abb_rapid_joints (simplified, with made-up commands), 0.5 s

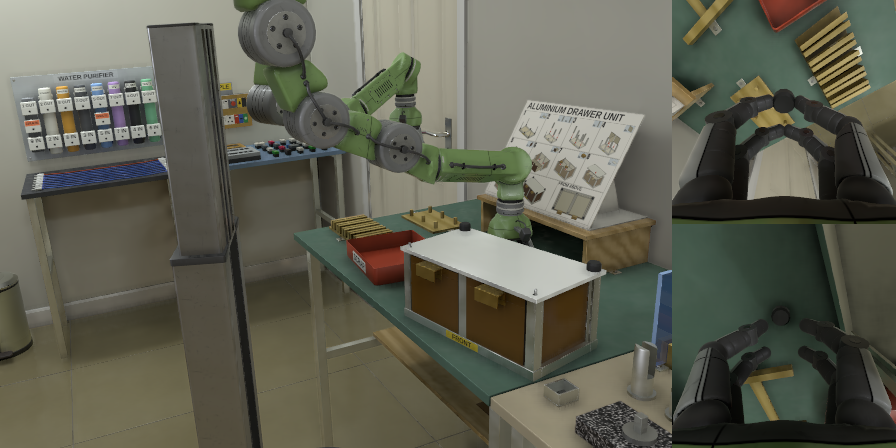R joints -21 22 32 27 151 96 -17, 564 -16 45, 0 0 -100, -99 -14 0, 34, tips 19 -25 147, 18 25 147, -18 25 146, -18 -25 146. L joints 38 -15 73 57 115 154 60, 405 451 235, 0 0 -100, -96 28 0, 19, tips 18 17 146, 18 -18 146, -18 -5 142, -18 6 142. Torso joints 845. Base. Camera 131 -1343 621, 3 95 -30, 100 -5 -6
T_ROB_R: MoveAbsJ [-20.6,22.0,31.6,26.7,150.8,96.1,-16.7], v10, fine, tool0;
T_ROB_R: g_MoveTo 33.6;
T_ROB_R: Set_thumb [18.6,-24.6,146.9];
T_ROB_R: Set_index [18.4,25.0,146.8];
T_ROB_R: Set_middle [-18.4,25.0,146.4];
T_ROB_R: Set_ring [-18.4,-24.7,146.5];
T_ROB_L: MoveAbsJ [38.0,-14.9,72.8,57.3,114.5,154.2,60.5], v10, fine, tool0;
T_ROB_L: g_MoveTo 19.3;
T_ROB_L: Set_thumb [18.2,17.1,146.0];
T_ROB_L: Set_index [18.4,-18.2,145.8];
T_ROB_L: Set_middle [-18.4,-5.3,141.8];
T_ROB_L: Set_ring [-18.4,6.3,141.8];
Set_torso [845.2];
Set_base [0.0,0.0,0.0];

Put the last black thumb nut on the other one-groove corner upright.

T_ROB_R: MoveAbsJ [-20.4,26.6,24.9,24.5,153.1,90.6,-14.7], v60, fine, tool0;
T_ROB_R: g_MoveTo 33.8;
T_ROB_R: Set_index [18.4,25.2,146.9];
T_ROB_R: Set_middle [-18.4,24.4,146.3];
T_ROB_R: Set_ring [-18.4,-24.0,146.5];
T_ROB_L: g_MoveTo 3.7;
T_ROB_L: Set_thumb [18.2,2.7,140.0];
T_ROB_L: Set_index [18.4,2.8,136.8];
T_ROB_L: Set_middle [-18.4,3.0,137.5];
T_ROB_L: Set_ring [-18.4,-2.0,137.5];
Set_base [0.1,0.1,0.0];
